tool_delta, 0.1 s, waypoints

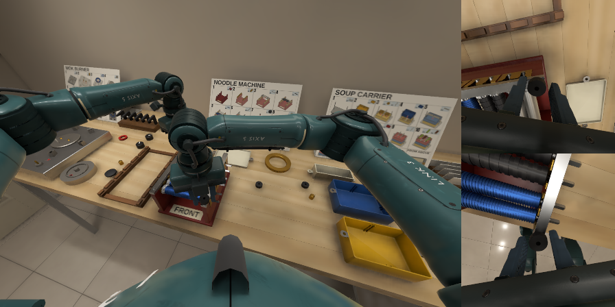R -69 357 221, 1 100 -1, 97 -1 24, 34. L -172 355 447, 0 100 0, 61 0 79, 34. Base. Head 0 42. Camera 494, 0 67 74, 100 0 0

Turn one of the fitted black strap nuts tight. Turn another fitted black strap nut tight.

R499500500500500444500 L500500499500500443500 B500500500 E498499
